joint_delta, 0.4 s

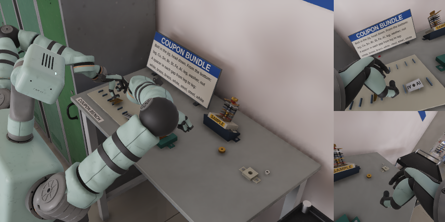R joints 145 50 -112 109 -127 107 -55, 568 -125 133, 37 10 -92, 31 -95 1, 11, tips 14 23 91, 14 56 92, 5 36 62. L joints 129 92 -112 127 -129 52 -96, 551 223 73, 9 -39 -92, -97 -24 0, 13, tips 14 -21 89, 14 -57 90, 6 -36 62. Torso joints 121. Base. Camera -45 -854 937, 48 63 -61, 80 -60 0

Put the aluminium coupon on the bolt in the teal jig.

R537716454594461397349501t500500500i500500500m500500500 L475461475482543371449506t500504501i500495501m500500501 T499 B500500500
